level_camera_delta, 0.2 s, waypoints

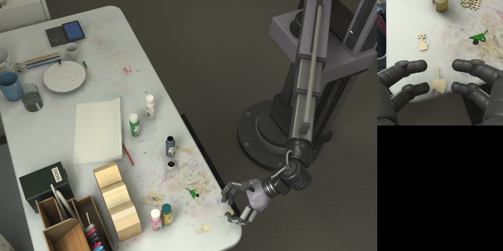R 154 1186 537, -74 66 -15, -19 0 98, 32, tips 18 -24 131, 18 24 130, -18 24 130, -18 -24 130. Camera 1214, 2 81 59, 100 -3 0

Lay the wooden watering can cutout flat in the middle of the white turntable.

R496507497501499495499i500500500m500500500r500500500
